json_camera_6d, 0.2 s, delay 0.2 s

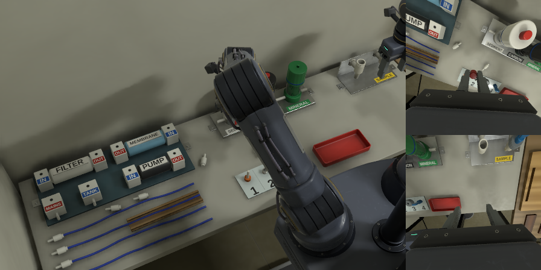R 542 -187 1456, 0 60 80, 91 -33 25, 60. L 87 -45 1405, 0 60 80, 71 -56 42, 17. Base. Camera 1281, 0 -60 -80
{"right": {"position": [0.542, -0.187, 1.456], "rotation": [-0.416, -0.725, 0.549, 0.909, -0.334, 0.248], "gripper": 0.060}, "left": {"position": [0.087, -0.045, 1.405], "rotation": [-0.699, -0.569, 0.433, 0.715, -0.560, 0.419], "gripper": 0.017}, "base": [0.000, 0.000, 0.000]}

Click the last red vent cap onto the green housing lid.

{"right": {"position": [0.542, -0.187, 1.456], "rotation": [-0.416, -0.725, 0.549, 0.909, -0.334, 0.249], "gripper": 0.060}, "left": {"position": [0.167, -0.125, 1.446], "rotation": [-0.699, -0.569, 0.432, 0.715, -0.563, 0.414], "gripper": 0.000}, "base": [0.000, 0.000, 0.000]}
